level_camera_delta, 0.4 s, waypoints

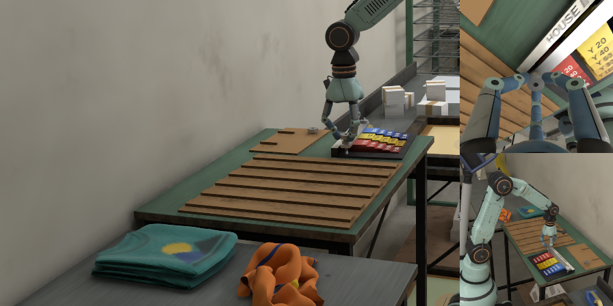R 261 499 1879, 1 100 0, 99 -1 -16, 24, tips 0 -20 146, 17 10 146, -18 10 147. Base. Camera 559, -2 27 96, 100 7 0

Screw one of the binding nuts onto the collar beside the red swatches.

R499499500500457501510t500495500i505502500m496503500 B500500500
